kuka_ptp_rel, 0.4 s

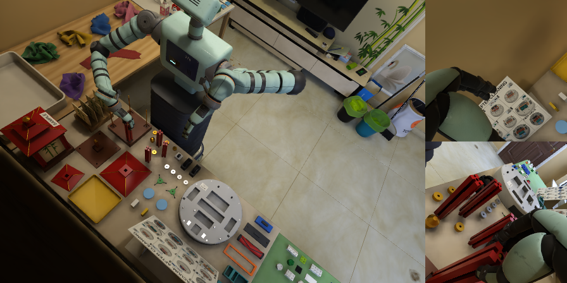R joints 38 42 -49 106 99 -73 -23, 371 -63 180, 4 6 -100, -10 99 6, 19, tips 13 26 105, 18 58 106, 3 57 107. L joints 11 127 19 123 131 -75 68, 365 294 555, 1 0 -100, -100 -1 -1, 81, tips 13 10 103, 18 -89 104, 3 -90 105. Torso joints 355. Base. Camera 822 512 1320, -51 -15 -85, -59 78 22

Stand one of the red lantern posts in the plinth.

R: PTP_REL {A1 -1.62, A2 -1.28, A3 -0.55, A4 -2.38, A5 -1.49, A6 1.37, A7 -2.94}
R: GRIP(3.7)
